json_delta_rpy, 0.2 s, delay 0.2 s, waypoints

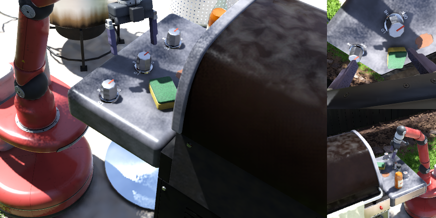R 478 54 980, 27 -16 -95, 42 91 -3, 110. Camera 1065 -716 1734, -36 59 -72, 81 58 7

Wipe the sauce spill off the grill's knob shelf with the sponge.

{"arm": {"position": {"x": 81.7, "y": -0.4, "z": -23.8}, "rotation": {"roll": -1.2, "pitch": -4.7, "yaw": -6.0}}}
